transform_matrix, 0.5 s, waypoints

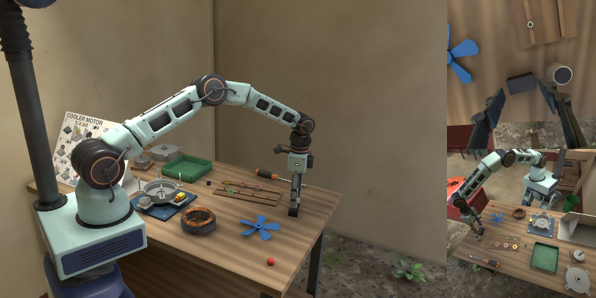R 678 -74 66, 0 0 -100, 81 58 0, 67. Base. Camera -184 -870 742, 52 76 -39, 82 -57 0
matrix: -0.585 0.811 0.001 0.678 0.811 0.585 0.002 -0.074 0.001 0.002 -1.000 0.066; gripper: 0.067
base: 0.000 0.000 0.000

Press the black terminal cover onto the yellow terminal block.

matrix: -0.585 0.811 0.001 0.678 0.811 0.585 0.002 -0.074 0.001 0.002 -1.000 0.028
